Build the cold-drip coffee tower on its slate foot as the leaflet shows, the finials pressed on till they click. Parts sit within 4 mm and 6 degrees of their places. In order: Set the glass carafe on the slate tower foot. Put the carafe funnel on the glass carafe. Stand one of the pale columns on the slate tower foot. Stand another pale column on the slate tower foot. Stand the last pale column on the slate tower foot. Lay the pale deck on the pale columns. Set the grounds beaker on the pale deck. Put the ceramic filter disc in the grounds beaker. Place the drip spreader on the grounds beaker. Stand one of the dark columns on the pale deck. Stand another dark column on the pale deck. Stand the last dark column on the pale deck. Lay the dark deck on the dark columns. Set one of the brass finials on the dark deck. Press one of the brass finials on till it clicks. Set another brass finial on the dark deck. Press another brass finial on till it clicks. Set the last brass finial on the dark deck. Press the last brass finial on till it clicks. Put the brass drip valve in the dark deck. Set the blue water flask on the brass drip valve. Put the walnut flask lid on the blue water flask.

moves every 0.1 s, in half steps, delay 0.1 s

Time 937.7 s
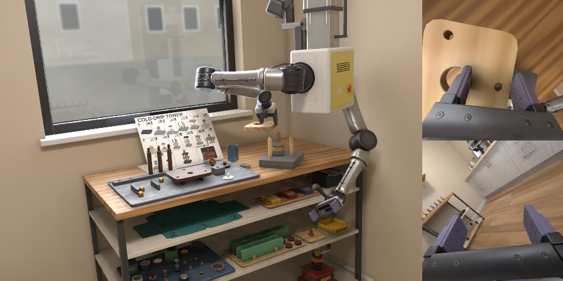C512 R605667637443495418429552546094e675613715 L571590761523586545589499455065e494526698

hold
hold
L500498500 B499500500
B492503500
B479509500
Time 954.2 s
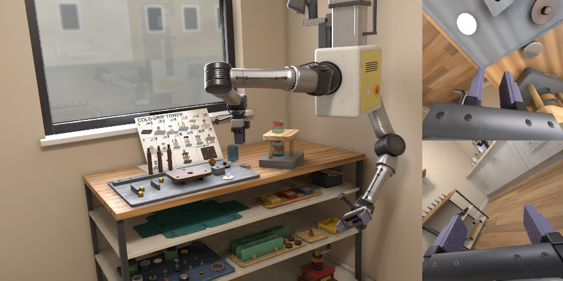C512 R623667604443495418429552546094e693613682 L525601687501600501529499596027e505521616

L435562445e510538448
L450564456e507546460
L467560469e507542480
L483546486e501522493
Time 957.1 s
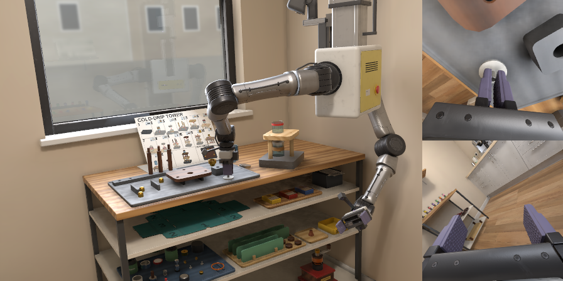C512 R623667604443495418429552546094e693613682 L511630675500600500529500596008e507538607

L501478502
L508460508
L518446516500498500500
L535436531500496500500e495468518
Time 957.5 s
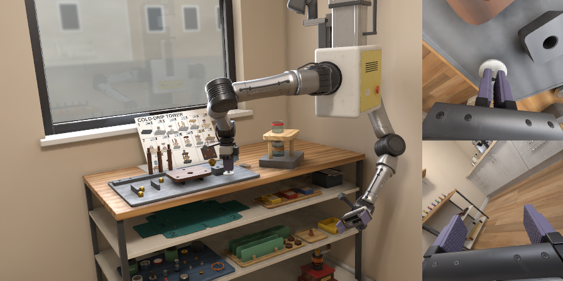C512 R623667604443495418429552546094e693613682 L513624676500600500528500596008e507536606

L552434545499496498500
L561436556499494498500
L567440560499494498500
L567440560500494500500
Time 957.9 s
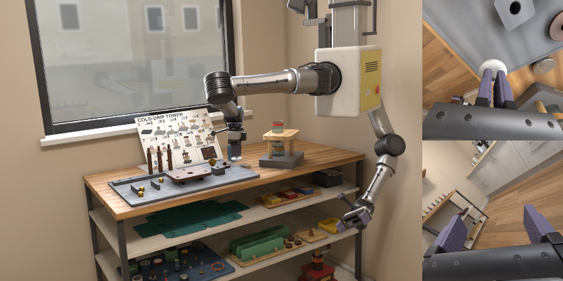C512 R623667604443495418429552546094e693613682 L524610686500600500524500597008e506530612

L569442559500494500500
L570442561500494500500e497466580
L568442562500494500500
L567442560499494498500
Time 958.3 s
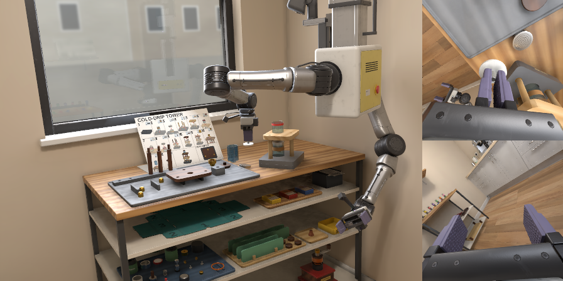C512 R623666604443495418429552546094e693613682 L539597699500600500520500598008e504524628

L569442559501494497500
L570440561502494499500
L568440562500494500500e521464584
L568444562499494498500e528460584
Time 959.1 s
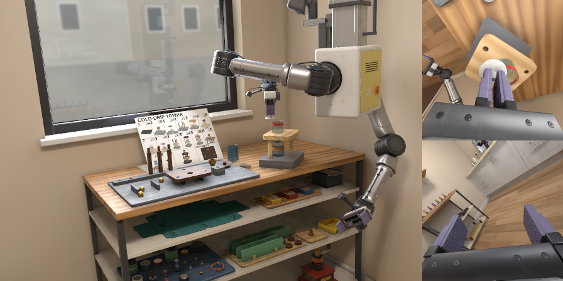C512 R623667604443495418429552546094e693613682 L569573726500600500511500599008e514510665

L542506536
L524518520499498498500
L509520507e506508513
L501514502e502502504
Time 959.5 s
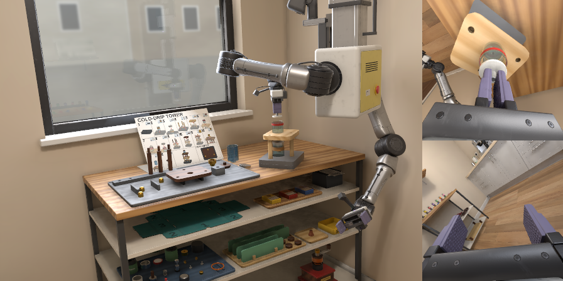C512 R623667604443495418429552546094e693613682 L577575732501600500508500600008e520511677

hold
hold
L500500500
L500502500
L500510500501500502500
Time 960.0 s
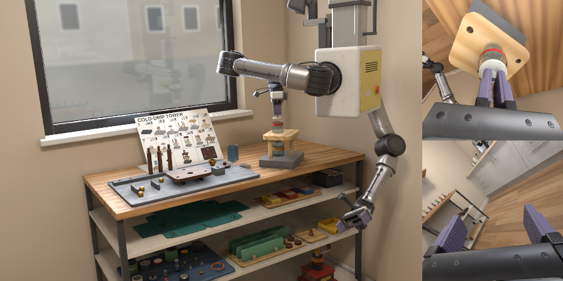C512 R623667604443495418429552546094e693613682 L577576732501600500508500600008e520511677

L500520500
L502532499499500503500
L500538500
L500540500
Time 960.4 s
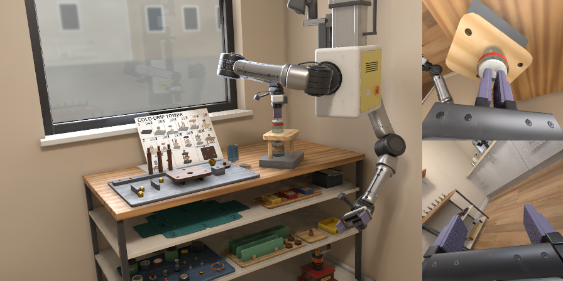C512 R623667604443495418429552546094e693613682 L577581732499600500508500600008e520513678

L500540500
L500532500
L500524500
L500512500
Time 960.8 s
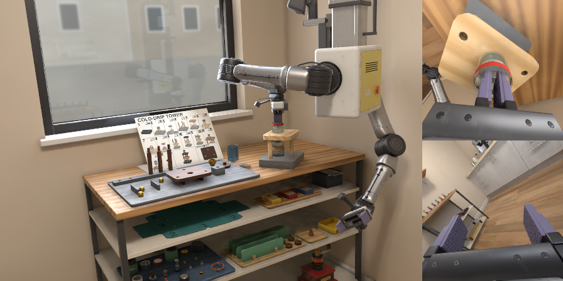C512 R623667604443495418429552546094e693613682 L577589732499600500508500600008e520518679

hold
hold
L500500500500500500510
L500500500500500500505
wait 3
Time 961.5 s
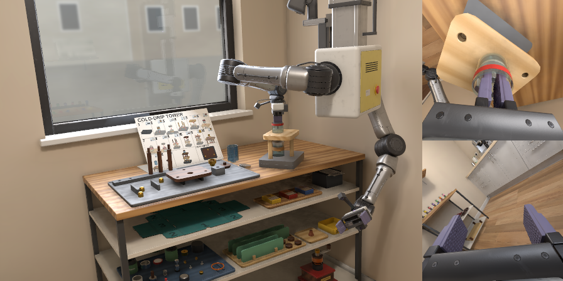C512 R623667604443495418429552546094e693613682 L577590732499600500508500600011e520519680

hold
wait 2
L500492500
L500480500
L500464500e503472497
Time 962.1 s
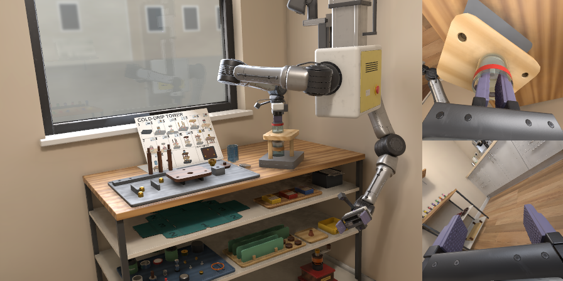C512 R623667604443495418429552546094e693613682 L577589732499600500508500600013e520519680

L497456499
L489460496501496502500
L478468494501490502540
L460478487500482504540
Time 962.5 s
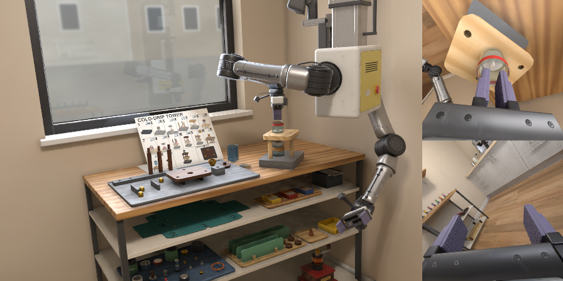C512 R623667604443495418429552546094e693613682 L576580732499600500506500600013e519512676

L440484482499476507540
L427488477499472507540
L420492476500468509540
L416496473498466510540e482482449
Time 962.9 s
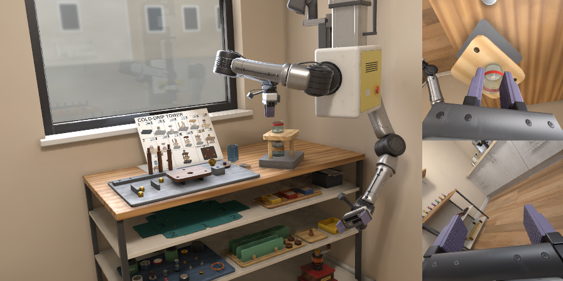C512 R623667604443495418429552546094e693613682 L562577728494600499487500599037e514509666

L417502475498466510532
L422522477497468508500
L432546479497472508500
L449572483499478507500
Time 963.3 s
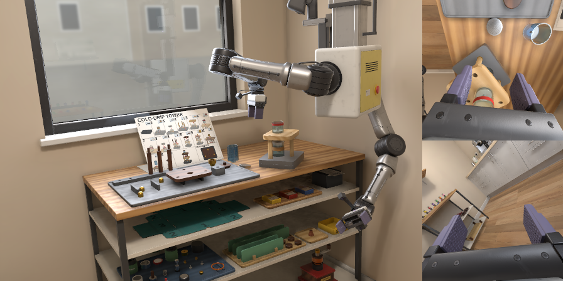C512 R623667604443495418429552546094e693613682 L547578723489599495466500594069e511509658

L460590487500484504500
L472598490499488503500
L480600493499492503500e498554512
Re500500500 L490600498499496503500e502554519
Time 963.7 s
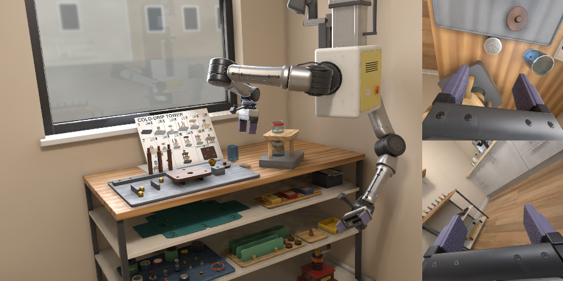C512 R623667604443495418429552546094e693613682 L537597720486599492453500588074e509520656

L493594499e501558517
L496578500500498500500e504548514
L498564496
L500544500
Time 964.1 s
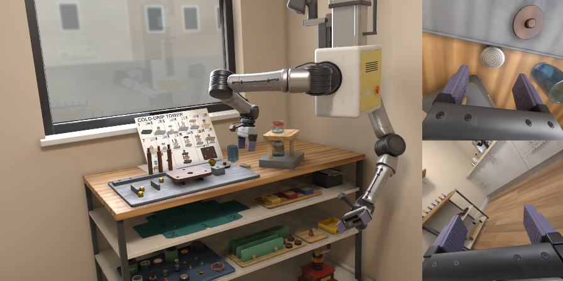C512 R623667604443495418429552546094e693613682 L535617719486599491451501587074e510531660

L500530500
L500516500
hold
hold
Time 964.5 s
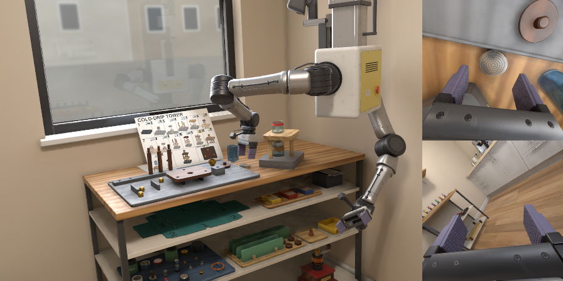C512 R623667604443495418429552546094e693613682 L535624719486599491451501587074e510536661

hold
L497510499
L497522497
L494536496501500502500
L494544496
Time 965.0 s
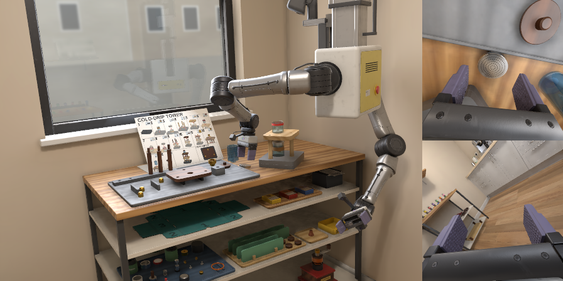C512 R623667604443495418429552546094e693613682 L535626719486599491451501587074e510538661

L495540498
L495528498
L497514499
hold
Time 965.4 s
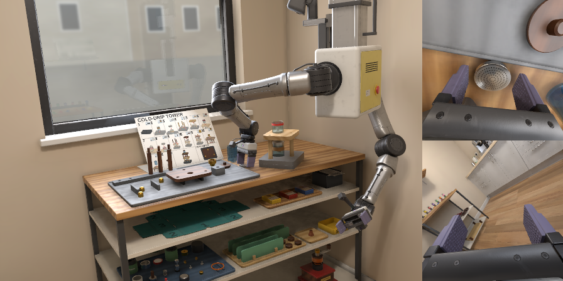C512 R623667604443495418429552546094e693613682 L534634718485599492451500587074e511543661

hold
L500500500500500500460
L500500500500500500460
L500500500500500500460
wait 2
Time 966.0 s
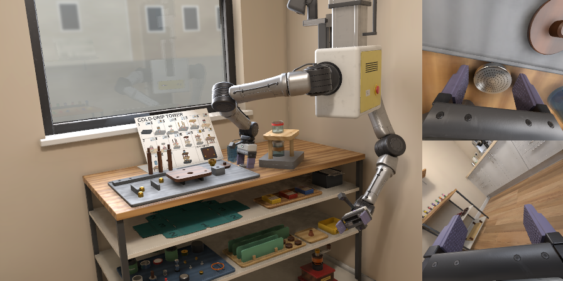C512 R623667604443495418429552546094e693613682 L534635718485599492451500587069e511543661

L500500500500500500460
L500500500500500500460
L500500500500500500490
L500500500500500500490
L500500500500500500490
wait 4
L500490500
L500476500e497480497
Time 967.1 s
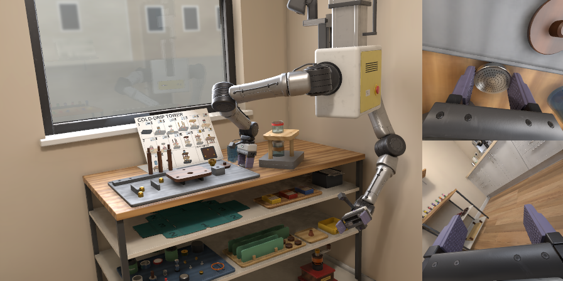C512 R623667604443495418429552546094e693613682 L534635718485599492451500587055e511543661

L500454500e494464496
L502434499e493452494
L505414502
L511400504
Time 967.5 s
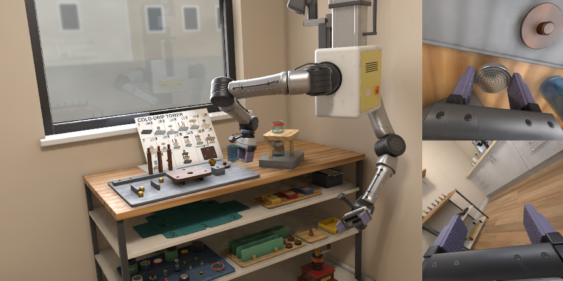C512 R623667604443495418429552546094e693613682 L534626718485599492451499587055e510536660

L518396507501500497500
L528396510
L538400512502500495500e504442500
L550408515502500495500e508446509
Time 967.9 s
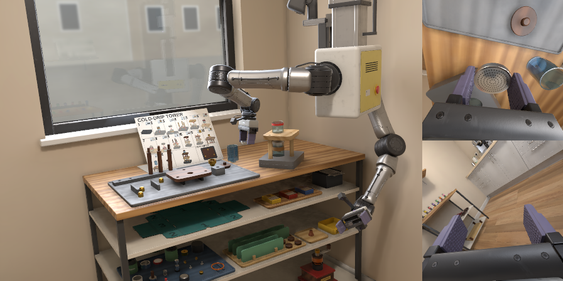C512 R623667604443495418429552546094e693613682 L539601720486599493451499587055e509520658

L563416521503500492500e513454520
L575426527505502491500e517462530
L584436529505502491500e521468539
L589444529504500489500e527474547
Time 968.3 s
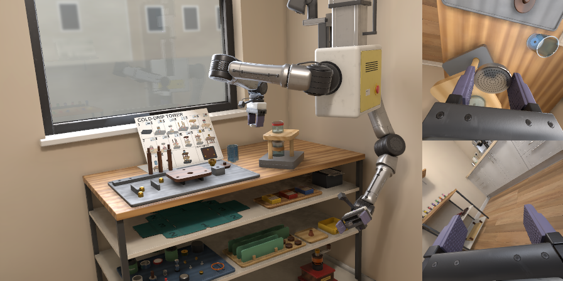C512 R623666604443495418429552546094e693613682 L551585724491599496451499587055e512513662

L589456529504500489500e528480549
L584468527504502489500
L569492523503502492500
L548516516502500495500
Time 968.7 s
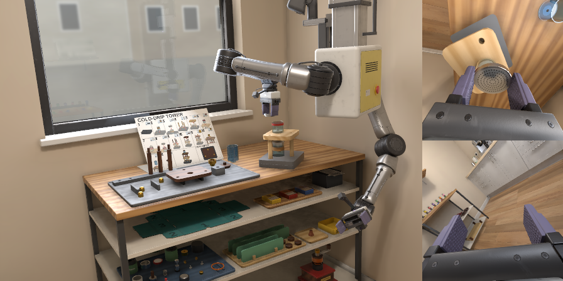C512 R623667604443495418429552546094e693613682 L570575730498600499452500588055e518509672

L525526509503500497500
L510524502
L503514501
hold
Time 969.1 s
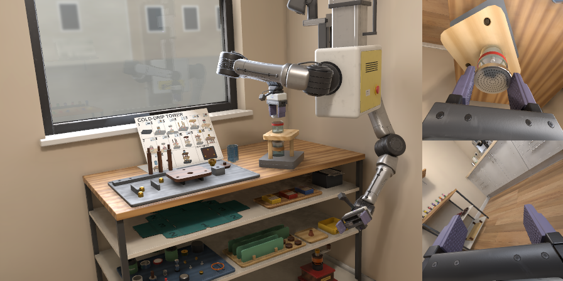C512 R623667604443495418429552546094e693613682 L577579732501600500452500588055e520512677

hold
hold
L497506499
L500512500
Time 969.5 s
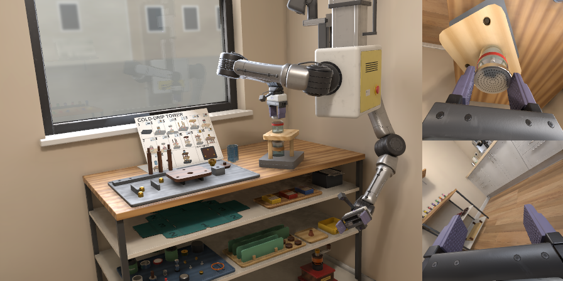C512 R623667604443495418429552546094e693613682 L577580732501600500452500588055e520513677

L500516500
L500520500
L500518500
L500514500
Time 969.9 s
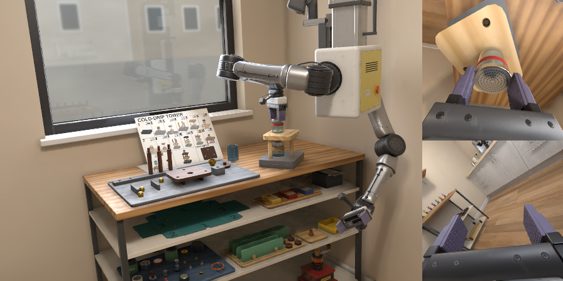C512 R623667604443495418429552546094e693613682 L577583732501600500452500588055e520514678

L500506500
hold
hold
L500500500498500501512
hold
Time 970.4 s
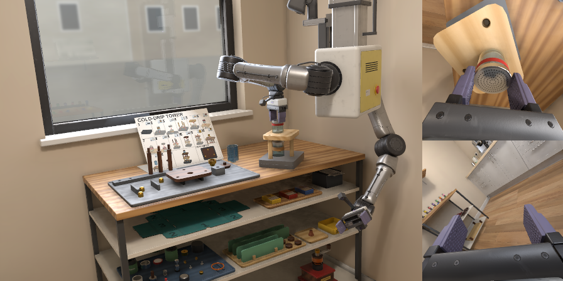C512 R623667604443495418429552546094e693613682 L577585732501600500452500588055e520516678

L500500500500500500500
hold
hold
hold
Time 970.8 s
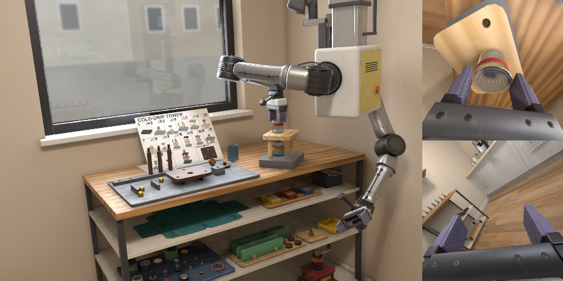C512 R623667604443495418429552546094e693613682 L577585732501600500452500588067e520516678

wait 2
L500490500
L500480500500500500470
L495466498e500474491
L486460497e497468484
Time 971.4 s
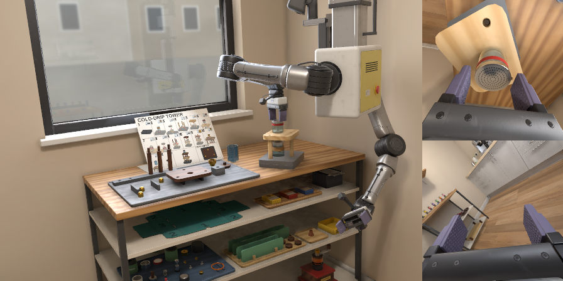C512 R623667604443495418429552546094e693613682 L577583732500600500452500588067e520514678

L462464492499504503500
L436476488497508503500
L415492484498510505500
L403504483498512505500
